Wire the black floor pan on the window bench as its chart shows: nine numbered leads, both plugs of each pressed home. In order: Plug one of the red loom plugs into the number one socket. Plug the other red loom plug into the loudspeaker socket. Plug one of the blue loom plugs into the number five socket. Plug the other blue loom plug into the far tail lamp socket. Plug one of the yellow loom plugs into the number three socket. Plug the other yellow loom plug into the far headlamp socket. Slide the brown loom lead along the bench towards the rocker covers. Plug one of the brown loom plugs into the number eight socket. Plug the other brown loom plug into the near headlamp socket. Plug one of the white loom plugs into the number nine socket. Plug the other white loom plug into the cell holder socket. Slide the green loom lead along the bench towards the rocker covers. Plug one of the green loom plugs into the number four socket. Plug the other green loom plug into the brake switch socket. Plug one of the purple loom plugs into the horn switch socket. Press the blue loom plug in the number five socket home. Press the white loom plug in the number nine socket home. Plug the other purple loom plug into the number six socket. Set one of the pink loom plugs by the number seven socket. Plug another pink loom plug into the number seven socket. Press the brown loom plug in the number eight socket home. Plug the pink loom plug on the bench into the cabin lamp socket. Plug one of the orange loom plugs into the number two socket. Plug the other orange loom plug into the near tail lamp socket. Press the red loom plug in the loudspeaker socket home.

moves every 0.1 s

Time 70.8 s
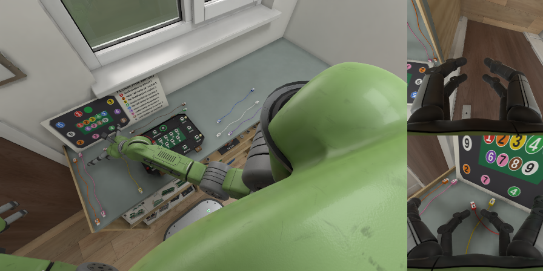C560 R390668332418550528533500595126t518402631i518603628m482518647r482482646e512628284 L346644258464587534432500427030t518523647i518477646m482477647r482523647e437623220

hold
hold
hold
R498502499500502500500e496494500 Le502496500
R494505498500504500500
R488507500
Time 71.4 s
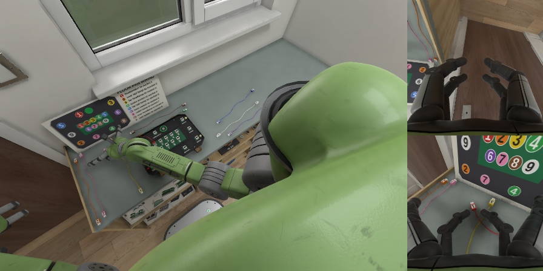C560 R389670332419550531535500594126t518402631i518603628m482518647r482482646e510628284 L346645258464587534432500426030t518523647i518477646m482477647r482523647e437623219

R485510503500502500500
R486509504
R491509503
R496506502
R499504501
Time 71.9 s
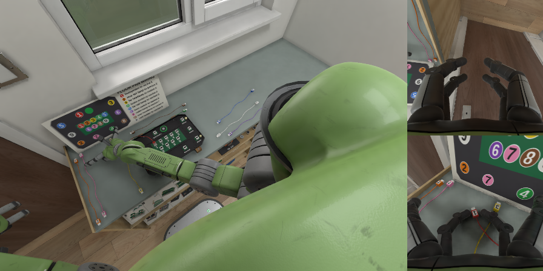C560 R383675334420550532537500593126t518402631i518603628m482518647r482482646e504628286 L347645258464587534432500426030t518523647i518477646m482477647r482523647e438623219

hold
hold
Rm500501499
hold
Rm500491499r500509500
Rm500485496r500514496
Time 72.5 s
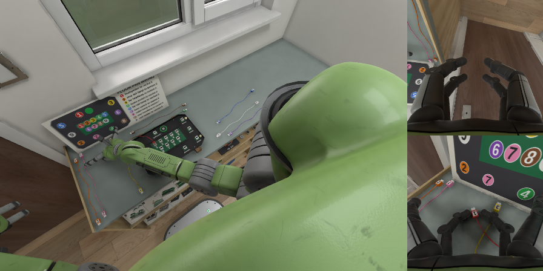C560 R382675334420550532537500593126t518402631i518603628m482517646r482483646e503628286 L346645258464587534432500426030t518523647i518477646m482477647r482523647e437623220

hold
Rr500509496
Rm500493497
hold
Rr499508497
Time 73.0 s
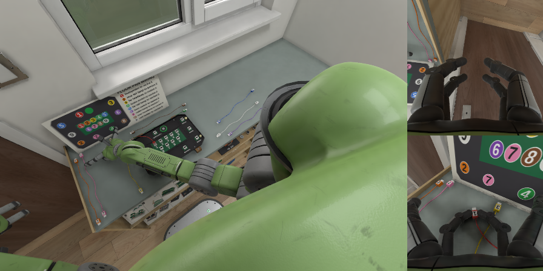C560 R382675334420550532537500593126t518402631i518603628m482511645r482487646e503628287 L346645258464587534432500426030t518523647i518477646m482477647r482523647e437623220

Rr499508497
Rr499508497
Rr499508497
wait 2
R502498500
R502493500
R504485499501499499500
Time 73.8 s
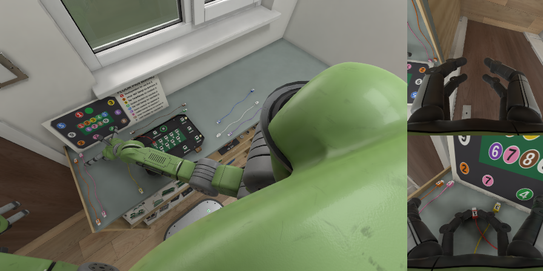C560 R382674334420550532537500593126t518402631i518603628m482511645r482487646e503627286 L347645258464587534432500427030t518523647i518477646m482477647r482523647e437623219

R507478498503496498500
R513471495506492496500
R518466494510488493500
R523464492513485490500
R526466491514482489500
